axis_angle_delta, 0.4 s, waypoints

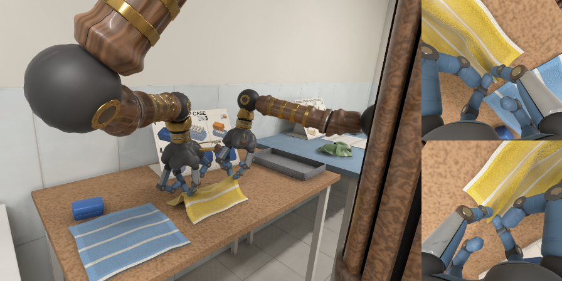R 502 -12 904, -2 17 -98, 98 18 2, 3, tips 0 -10 178, 34 0 132, 0 12 179, -34 0 132. L 462 202 905, 5 -17 -98, -98 -19 -2, 1, tips 0 11 179, 34 0 132, 1 -10 178, -34 0 132. Base. Camera -227 548 1292, 82 -51 -27, -52 -86 4

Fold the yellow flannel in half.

right position: -0.1 0.2 7.4; rotation: 0.20 0.07 -0.98 0.5; gripper: 0.0; thumb: 0.0 0.3 -0.2; index: 0.0 0.0 0.0; middle: 0.0 -0.9 -0.5; ring: 0.0 0.0 0.0
left position: 0.2 0.3 7.4; rotation: -0.24 0.59 -0.78 0.6; gripper: 0.0; thumb: 0.0 -0.3 -0.2; index: 0.0 0.0 0.0; middle: 0.0 0.7 -0.4; ring: 0.0 0.0 0.0
base: 0.0 0.0 0.0
